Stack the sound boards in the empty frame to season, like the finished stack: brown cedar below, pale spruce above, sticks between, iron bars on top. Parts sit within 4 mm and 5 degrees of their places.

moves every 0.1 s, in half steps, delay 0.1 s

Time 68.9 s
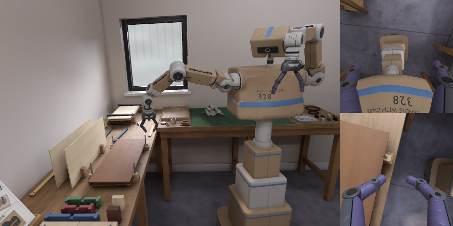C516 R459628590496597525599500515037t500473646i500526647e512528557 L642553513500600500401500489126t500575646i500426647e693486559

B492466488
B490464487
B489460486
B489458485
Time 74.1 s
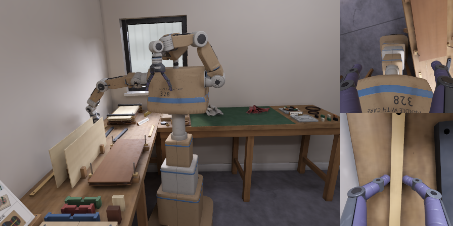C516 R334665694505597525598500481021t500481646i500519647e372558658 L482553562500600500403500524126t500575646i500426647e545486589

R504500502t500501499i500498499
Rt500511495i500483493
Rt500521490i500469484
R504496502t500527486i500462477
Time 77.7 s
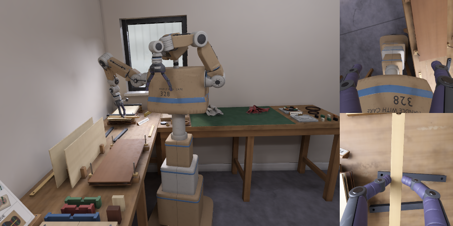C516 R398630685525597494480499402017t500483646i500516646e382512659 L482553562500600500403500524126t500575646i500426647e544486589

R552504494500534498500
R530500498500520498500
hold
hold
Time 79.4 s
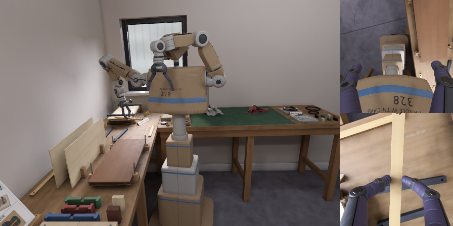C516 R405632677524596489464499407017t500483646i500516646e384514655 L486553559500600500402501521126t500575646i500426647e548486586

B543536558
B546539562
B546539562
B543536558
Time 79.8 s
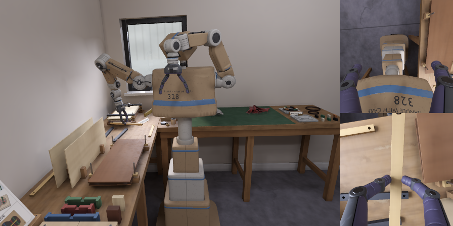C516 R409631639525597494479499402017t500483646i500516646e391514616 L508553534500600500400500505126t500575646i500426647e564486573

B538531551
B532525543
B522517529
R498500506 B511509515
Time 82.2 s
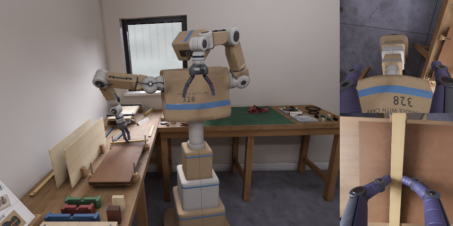C516 R420651601526596499496500400016t500483646i500516646e398537571 L535553514500600500401500487126t500575646i500426647e584486562

Rt500513495i500480491
Rt500512495i500482492
Rt500509497i500486495
Rt500503499i500495499
Rt500499500i500501500
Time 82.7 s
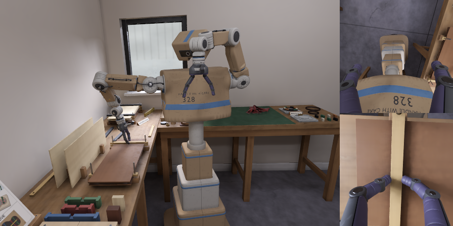C516 R421652601526597499496500400017t500483646i500517646e398539571 L535553514500600500401500487126t500575646i500426647e584486562

Rt500497500i500503500
Rt500496500i500505500
Rt500493500i500508500
Rt500492500i500508500
Rt500493500i500508500
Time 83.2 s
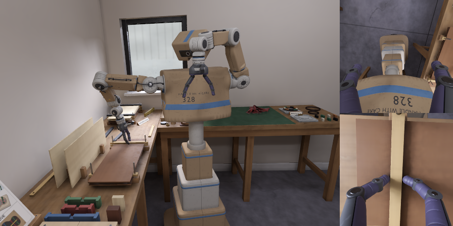C516 R421652601526597499496500400027t500478646i500521646e398539571 L535553514500600500401500487126t500575646i500426647e584486562

R502494502t500497500
R502476504t500501500i500501500
R503456508500498500500t500508499i500489498e505466492
R510446529500486498500t500516496i500476493e505478486
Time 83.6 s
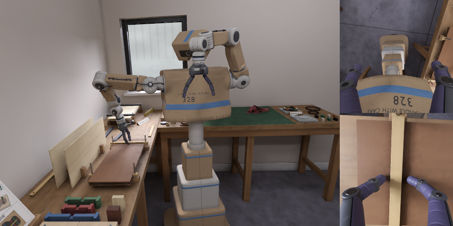C516 R421651601526597499496500400039t500472646i500528646e398537571 L535553514500600500401500487126t500575646i500426647e584486562

R520452555502472498500t500504499i500495499e498506476
R532474580504458496500t500494502i500508503e493556483
R538496597506450494500i500513504e489592493
R540508605506446494500
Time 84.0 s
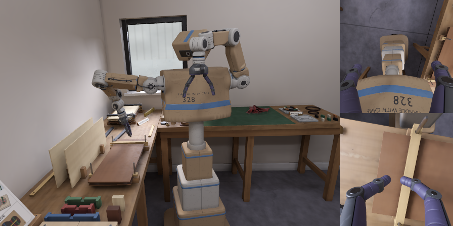C516 R424642611527596505514502401022t500479645i500518645e398538567 L535553514500600500401500487126t500575646i500426647e584486562

R540508607506446494500t500498500e500600526
R542508605506446494500e507582542
R542508607508446495500i500501500e510564551
R542508603508446495500e515552559
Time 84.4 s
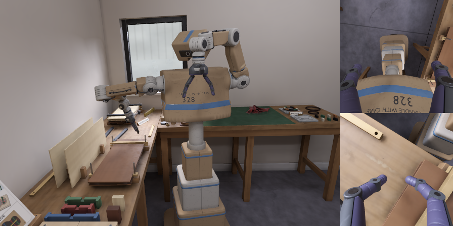C516 R432644633527594519550503414034t500474646i500525647e398559572 L535553514500600500401500487126t500575646i500426647e584486561

R542508605508446495500e517542567
R540506603508446495500
R540506605508446495500t500499500i500501500
R542508605508444493500
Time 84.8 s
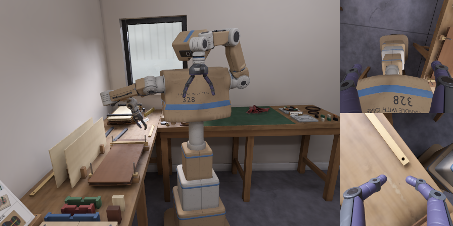C516 R440647654521592533579504439035t500474646i500525647e402569586 L535553514500600500401500487126t500575646i500426647e584486561

R542508603508446493500
R540508599506446496500
R538508595506450496500
R532506578506458496500
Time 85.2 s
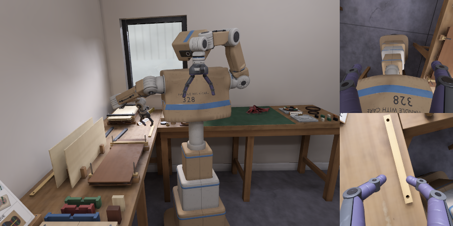C516 R448649676510590543596502473037t500473646i500526647e411579603 L535553514500600500401500487126t500575646i500426647e583486561

R522504552504470498500e541522537
R512500527504484500500
R505500508502494500500
hold
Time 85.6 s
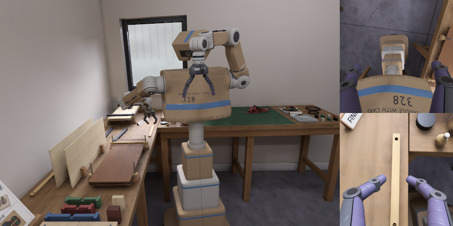C516 R453650689502589546600500495037t500473646i500526647e420583612 L535553515500600500401500487126t500575646i500426647e583486561

hold
R502496498
hold
R502506500 L504498500
R500522498
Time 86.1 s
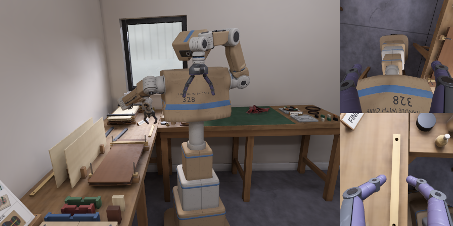C516 R452650689502588547600500496037t500473646i500526647e420583612 L535553514500600500401500487126t500575646i500426647e583486561

R500540498500500502500t500501500i500499500
R500552498
R500554498t500503499i500496499
R502544498502500500500t500509497i500486496
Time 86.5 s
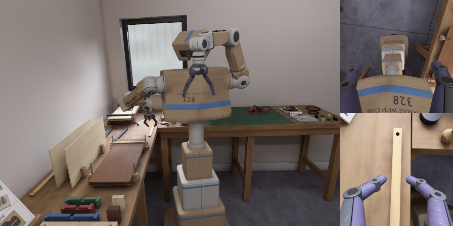C516 R452658689501589546600501496036t500474646i500526647e421586611 L535553514500600500401500487126t500575646i500426647e583486561

R502530498t500505500i500495500
R502518498i500498501
R502508500t500501502i500499502
Rt500503501i500502501
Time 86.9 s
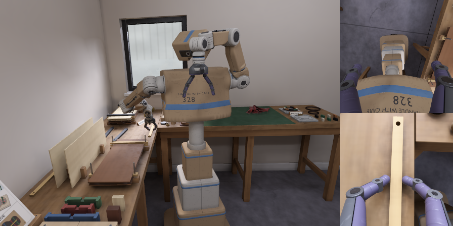C516 R452665688501588547600500496023t500480645i500519646e423589610 L535553514500600500401500487126t500575646i500426647e583486561

Rt500505500
R502500500t500506500
Rt500506500
Rt500506498i500490497
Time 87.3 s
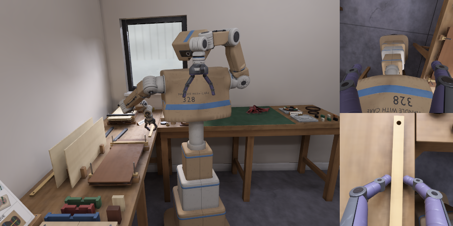C516 R452665688501588547600501496020t500483646i500520647e423589610 L535553514500600500401500487126t500575646i500426647e583486561

R504492500t500515493i500474489
R504480500t500523486i500462479
R500462500t500523487i500464481
R500450500t500516492i500473488
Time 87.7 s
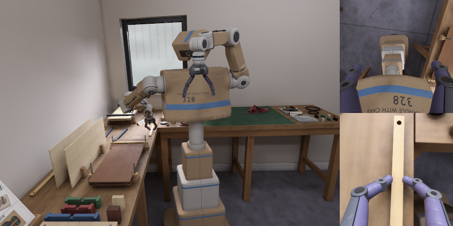C516 R452663688501588547600501496016t500486645i500518646e422588610 L535553514500600500401500487126t500575646i500426647e583486561

R502450500t500509496i500482493e492488503
R504456500t500510496
R502470500
R502484500
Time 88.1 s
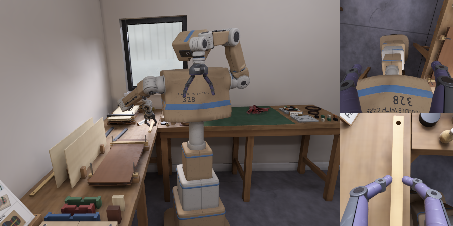C516 R452654688501588547600501496017t500485645i500518646e421586610 L535553514500600500401500487126t500575646i500426647e583486561

hold
hold
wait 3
R504498498
hold
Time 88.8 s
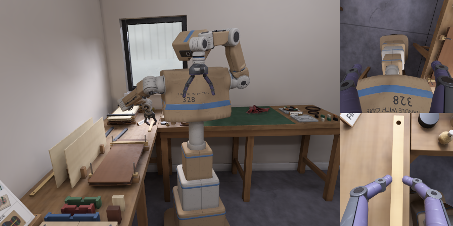C516 R452653688501588547600500496017t500485645i500518646e420585611 L535553514500600500401500487126t500575646i500426647e583486561

hold
hold
R496488478500506500500
R492478452500512500500
R486468427500518500500t500513495i500480492
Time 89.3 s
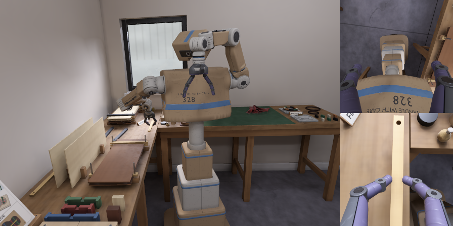C516 R452652685503588547600500494017t500485645i500518646e419585609 L535553515500600500401500487126t500575646i500426647e583486561

R483462409500522500500t500515494i500476490
R482458399500524500500t500518492i500473487
R480456395500526500500t500521490i500469485
R480456393498528500500t500523488i500466482
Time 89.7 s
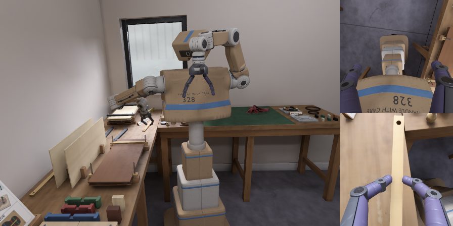C516 R448645667509588547598501479016t500485645i500518646e408578596 L535553514500600500401500487126t500575646i500426647e583486562

R480456393498528500500t500525487i500463479
R482456395498528498500
R482458395500528498500
R480464395500528500500
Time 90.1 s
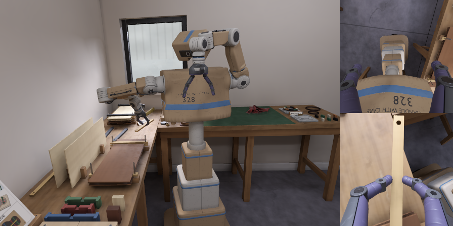C516 R444636644518588544592501460015t500485645i500517646e398561576 L535553514500600500401500487126t500575646i500426647e583486562

R479468391500528500500
R480472393498528498500
R478476393500528498500
R477480391500530500500
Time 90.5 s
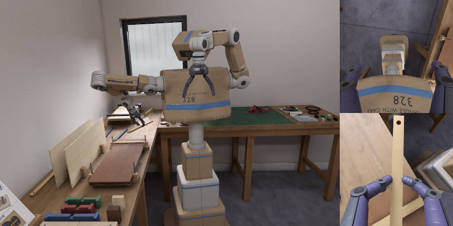C516 R439630622526588539582501443015t500485645i500517646e399536558 L535553514500600500401500487126t500575646i500426647e584486562

R477484391500530500500
R477490391500530498500
R477496391500528498500
R477498391498528500500
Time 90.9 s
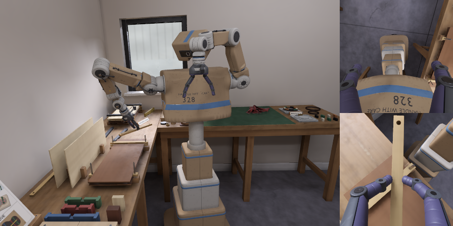C516 R435628598534588534569501427015t500485645i500517646e408519547 L535553514500600500401500487126t500575646i500426647e584486562

R477500391498530500500
R480500393500530500500e519480484
R479500391500528500500e513486489
R479500391498528500500e508492495
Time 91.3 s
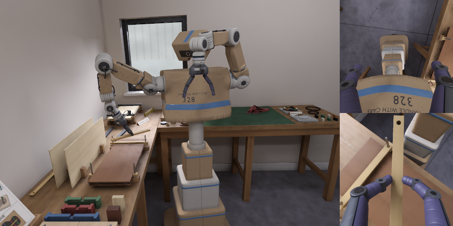C516 R430628575540588527553502415015t500485645i500517646e414512542 L535553514500600500401500487126t500575646i500426647e584486562

R479502389498530500500
R477502391498530500500
R478502393498528502500
R479504391498528502500
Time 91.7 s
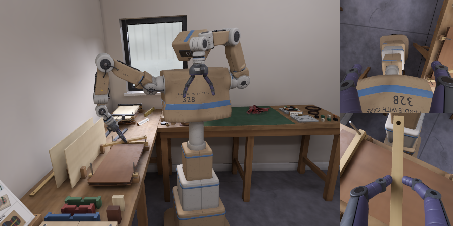C516 R425629551545588518535501406015t500485645i500517646e415511542 L535553514500600500401500487126t500575646i500426647e584486562

R481504391498530500500e484524501
R479504391498530500500
R477504391500530500500
R480502395500528500500
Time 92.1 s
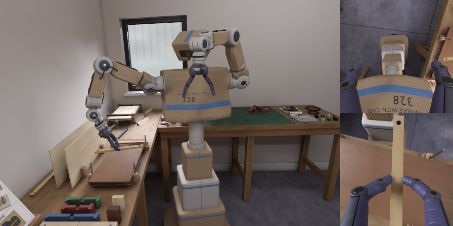C516 R421630528547588509515502401015t500485645i500517646e412515542 L535553514500600500401500487126t500575646i500426647e584486562

R482502399498526500500
R486502421498522502500
R490500443498516502500
R496498472
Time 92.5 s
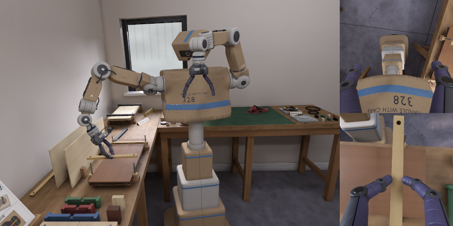C516 R417631508548588501498502400015t500485645i500517646e409522541 L535553514500600500401500487126t500575646i500426647e584486562

R500496494498504500500t500520490i500470485
Rt500514494i500479491
Rt500511496i500483494
Ri500483493
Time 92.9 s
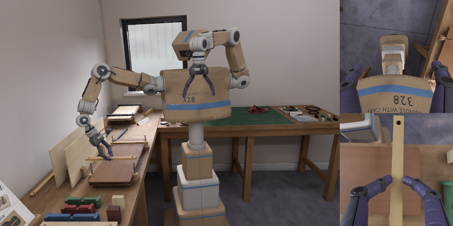C516 R417631506548588499495502400016t500485645i500518646e408524541 L535553514500600500401500487126t500575646i500426647e584486562

hold
hold
R502496506
hold
hold
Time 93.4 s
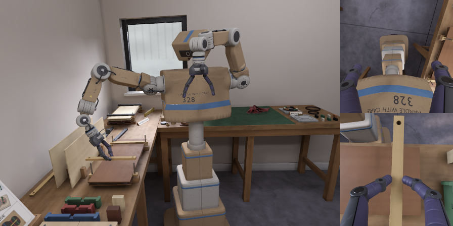C516 R417631506548588499495502400017t500485646i500518646e408523541 L535553514500600500401500487126t500575646i500426647e584486562

hold
R504510504498498502500
R504522506e499518488
R504526506498498500500e499524484
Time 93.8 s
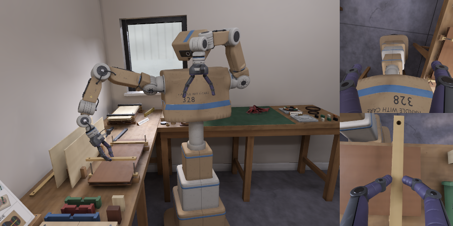C516 R417633506547588499496501400017t500485646i500518646e408524541 L535553514500600500401500487126t500575646i500426647e584486562

R502524504e495526490
R502528502
R502534504
R502544504
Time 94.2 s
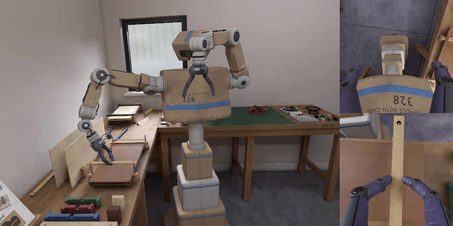C516 R417640507547588499497500400017t500485646i500518646e408529539 L535553514500600500401500487126t500575646i500426647e584486562

R502554504
R500550502t500513494i500481492
R500538502t500516493i500477490
R502518502t500519491i500473487
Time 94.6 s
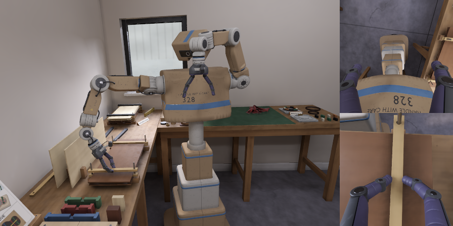C516 R417651507548588499497501400016t500485646i500518646e406540537 L535553514500600500401500487126t500575646i500426647e584486562

R502504504t500517492i500475488
Rt500511495i500483493
hold
Rt500508497i500487495
R502496502t500503499i500495499
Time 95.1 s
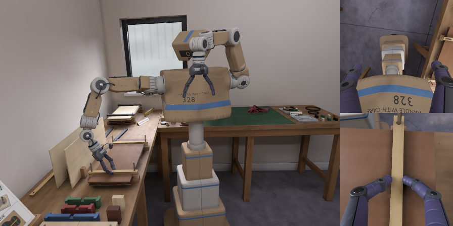C516 R417652507547588499496500400017t500485645i500518646e406541537 L535553514500600500401500487126t500575646i500426647e584486562

Rt500499500i500501500
Rt500497500i500503500
Rt500496500i500505500
Rt500491500i500507500
Rt500490500i500508500
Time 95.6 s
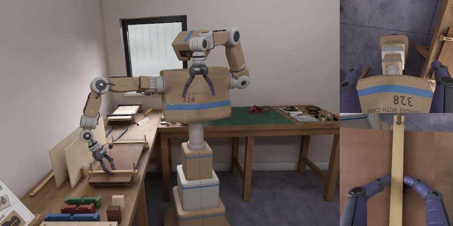C516 R417652507547588499496500400024t500481646i500521646e406541537 L535553514500600500401500487126t500575646i500426647e584486562

Rt500491500i500507500
R502492504
R502474504t500502500i500497500
R502452502t500512497i500484496
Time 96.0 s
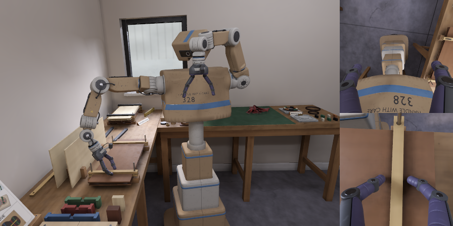C516 R417652507547588498496500400041t500471646i500528646e406541537 L535553514500600500401500487126t500575646i500426647e584486562

R504428502t500522493i500470489e508444505
R504412504t500500501i500501501e513432509
R502400504t500500502i500499502
R502392504t500492504i500511506
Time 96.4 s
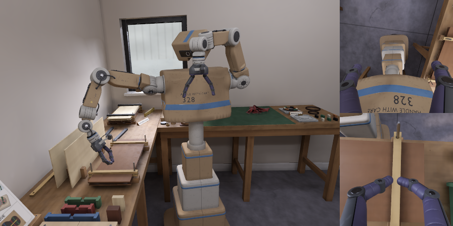C516 R417637507547588498496500400014t500483644i500513643e407529539 L535553514500600500401500487126t500575646i500426647e584486562

R502388504t500500501i500499501
R500388506502500500500t500501501i500502502
R491388513502508500500t500506499i500492498
R478392524502516502500t500503501i500500501e526438546
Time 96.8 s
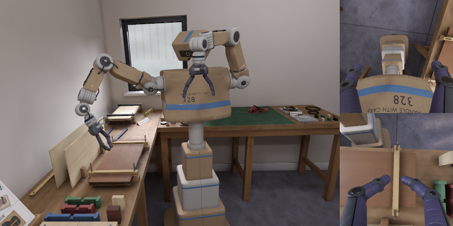C516 R417614507547588498495500400018t500482646i500516646e412513546 L535553514500600500401500487126t500575646i500426647e584486562

R457412539504530502500t500505498i500492497
R440430553506542504500t500499500i500503501
R427456562506550506500
R421476568508554505500t500498501
